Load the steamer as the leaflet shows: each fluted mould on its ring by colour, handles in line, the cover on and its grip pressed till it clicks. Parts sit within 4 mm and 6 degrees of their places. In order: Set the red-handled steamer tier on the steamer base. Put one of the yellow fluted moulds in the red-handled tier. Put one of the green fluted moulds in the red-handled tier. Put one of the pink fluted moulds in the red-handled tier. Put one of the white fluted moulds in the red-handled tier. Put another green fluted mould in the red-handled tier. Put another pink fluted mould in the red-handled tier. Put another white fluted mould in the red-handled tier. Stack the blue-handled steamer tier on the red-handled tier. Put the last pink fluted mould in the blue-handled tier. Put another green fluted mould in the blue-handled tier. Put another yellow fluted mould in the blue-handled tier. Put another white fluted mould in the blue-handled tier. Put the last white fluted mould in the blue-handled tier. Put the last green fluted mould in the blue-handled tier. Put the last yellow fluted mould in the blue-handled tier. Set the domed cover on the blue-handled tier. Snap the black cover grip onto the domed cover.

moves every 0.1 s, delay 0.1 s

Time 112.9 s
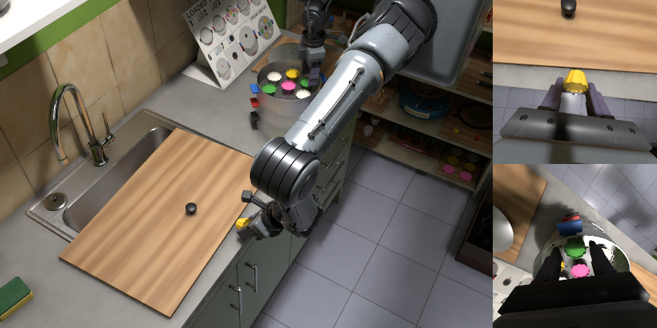C548 R544733558500600500524500403053e572631619 L494774444455584531557500582044e513648385

R499478531500498499500 L495492510488500481500
R499497545500496499500 L495494509487500481500
R497513555500494500500 L494495508486500480500
R497522560500492500500e533504520 L494496508485500480500
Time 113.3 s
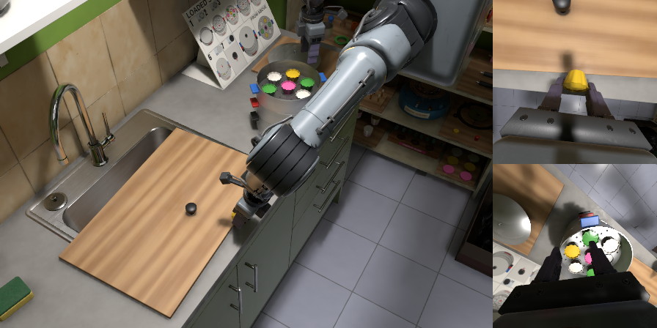C548 R543727574500600500528500404053e585628628 L491771449481597514557499582044e508646389

R497523560500491500500 L495497508485500480500
R497523561500491500500 L494497509485500480500
R497524561500491500500 L494496509485500480500e468515549
R496524560501491501500 L494496510485500480500
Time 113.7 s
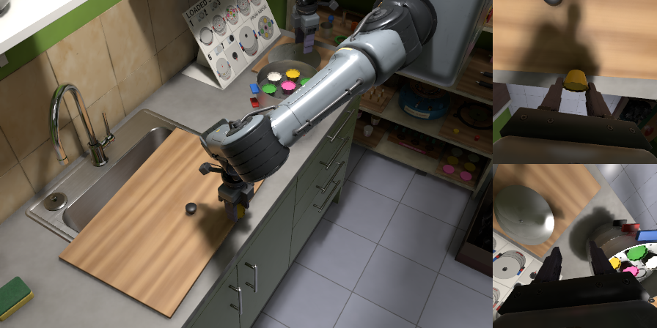C548 R541737601501600499541499409053e596631634 L489769452511599493557499582044e495653405

R497524560501491501500 L493496510485500480500
R498527558500492500500e503509501 L493498512486500479500e476516568
R497531555500493500500e495512498 L492499514486500480500e480512577
R497534543501495501500e494521496 L489503516488500485500e488511577
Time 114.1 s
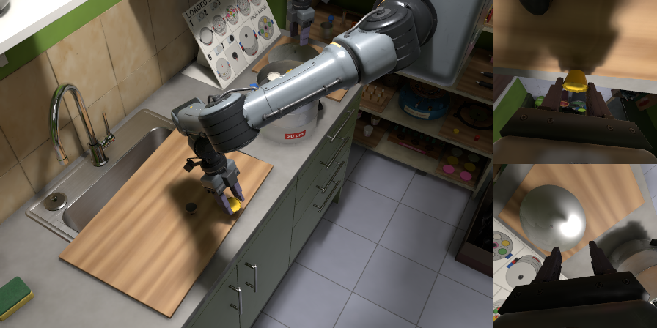C548 R540749627501600499552499415053e598636635 L486768457540588473557499582044e485659434

R498535528501497501500e495528495 L490509515492500490500e497513567
R500530513 L493511509496500495500e503511544
R499521503 L496510504e504507521
R498511499 L499508500e502503509
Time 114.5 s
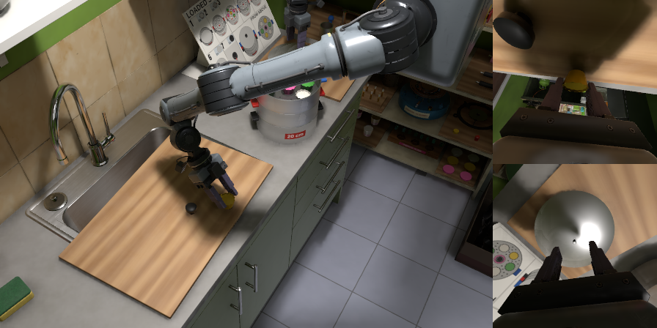C548 R539763638500600500555500417053e595645633 L482771462551578465557500582044e485664454

L500506500e501501505
L500504501
hold
hold
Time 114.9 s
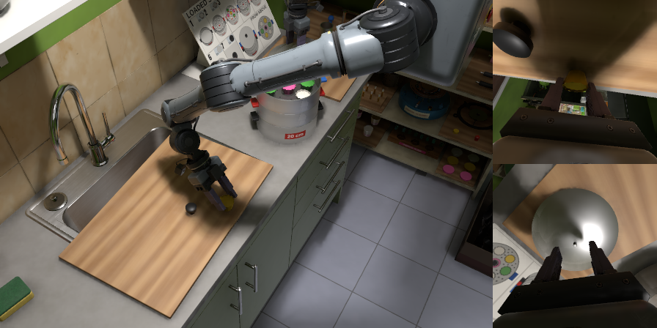C548 R539765638500600500555500417053e595646632 L482773462551578465557500582044e485664456

L500500500500500500500
hold
hold
hold
L501500500500500500520
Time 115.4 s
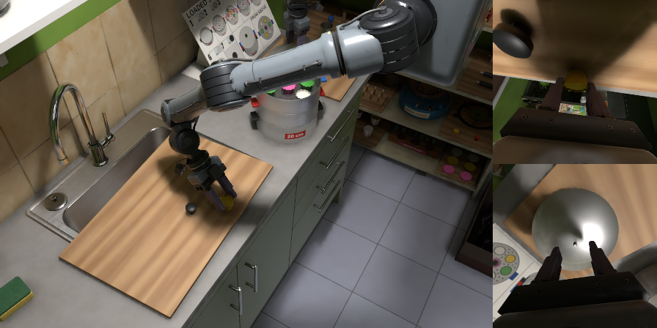C548 R539764638500600500555500417053e595646633 L482773462551578465557500582044e485664456

hold
hold
hold
hold
hold
